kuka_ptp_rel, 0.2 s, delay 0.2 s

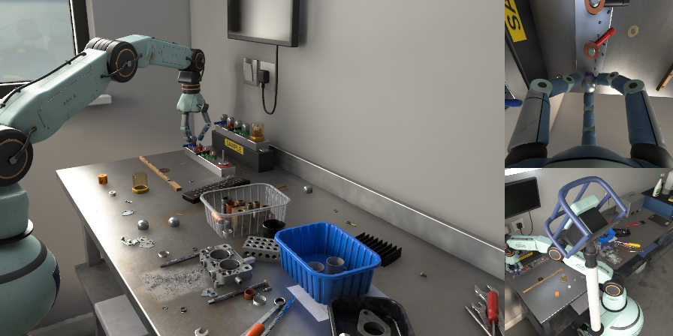R joints -31 53 41 -5 77 -121, 566 350 61, 1 0 -100, -89 45 -1, 29, tips 0 -22 146, 19 11 146, -20 11 147. Torso joints 237. Base. Camera -55 -1033 488, 49 80 -34, 85 -52 1

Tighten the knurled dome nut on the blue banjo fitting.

PTP_REL {A1 -0.08, A2 -0.07, A3 0.22, A4 -0.29, A5 -0.25, A6 -12.90}
GRIP(19.4)
SET_thumb({thumb_x 0.0, thumb_y 3.5, thumb_z 0.0})
SET_index({index_x -4.1, index_y -2.1, index_z 0.0})
SET_middle({middle_x 4.6, middle_y -2.3, middle_z -0.8})
